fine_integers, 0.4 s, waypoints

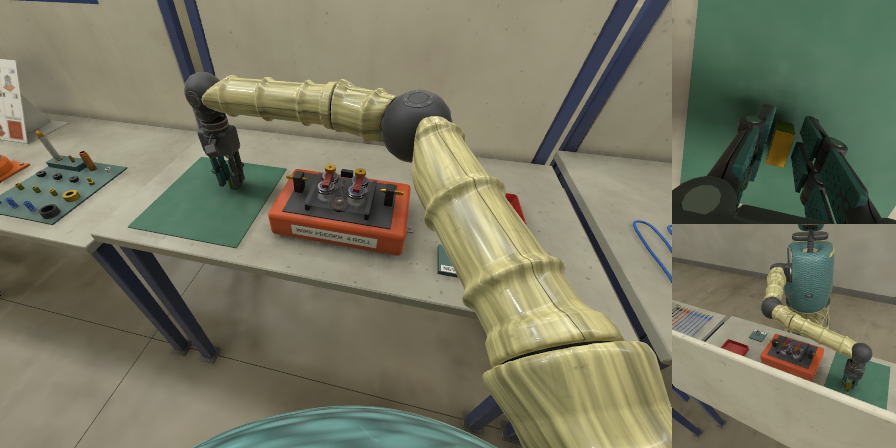R 856 192 43, 0 0 -100, 36 93 0, 30. Base. Head -7 44. Camera 132 -11 533, 71 -9 -70, -13 -99 0
85616,19166,4302,5735,30875,-57,2962,0,0,0,-1294,7699

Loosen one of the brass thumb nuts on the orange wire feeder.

84721,17294,9600,11586,29189,-59,3263,12,0,1,-1285,7696
